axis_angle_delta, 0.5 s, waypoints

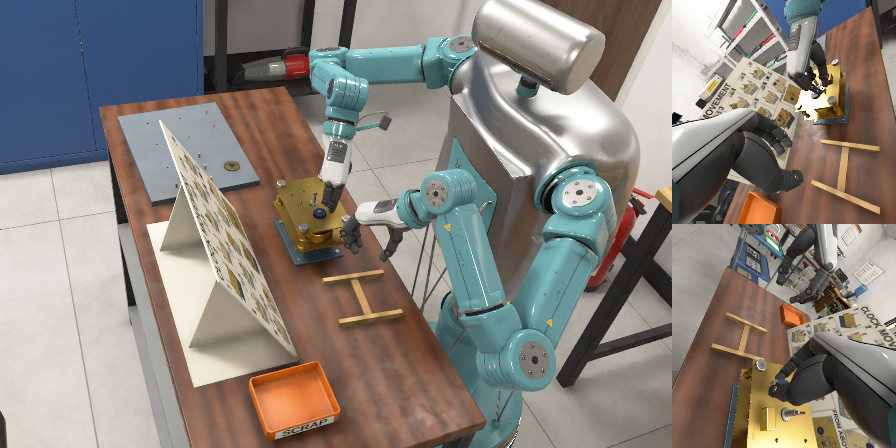R 422 -38 983, -1 -2 -100, 48 88 -3, 1, tips 16 35 125, 16 57 126, 6 44 67. L 415 144 1031, 0 0 -100, -76 65 0, 36, tips 15 -21 124, 24 -72 125, 6 -72 125. Base. Camera 839 916 1892, -30 -67 -68, -94 30 12

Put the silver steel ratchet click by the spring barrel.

right position: 0.1 -0.1 -0.2; rotation: 0.02 0.02 1.00 8.1; gripper: 0.0; thumb: 0.1 0.8 -0.2; index: 0.1 -0.8 -0.2; middle: 0.0 0.0 0.0
left position: 0.0 0.0 0.0; gripper: 3.7; thumb: 0.0 0.0 0.0; index: 0.0 0.0 0.0; middle: 0.0 0.0 0.0
base: 0.0 0.0 0.0
